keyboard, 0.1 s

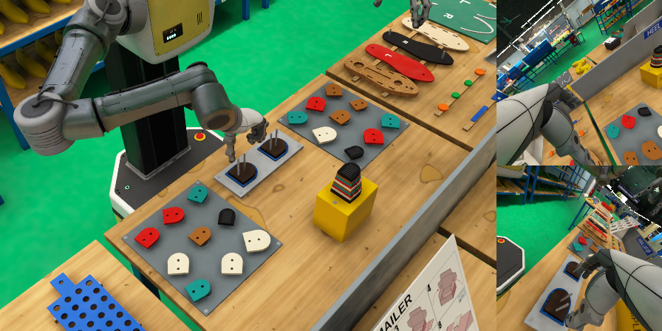R -10 926 912, 0 100 0, 69 0 73, 78, tips 11 4 134, 25 98 135, 7 98 136, -11 44 71. L 369 707 1162, 0 100 0, -73 0 68, 104, tips 9 10 133, 26 -112 135, 7 -113 135, -11 -44 71. Base. Camera 1837, 0 74 67, 100 0 0

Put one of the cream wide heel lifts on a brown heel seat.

R> d1 s10 e1 x5 thumb 0 1 0 index 0 -1 0 middle 0 -1 0 L> a6 f10 s4 x7 thumb 0 -4 0 index 0 4 1 middle 0 3 0
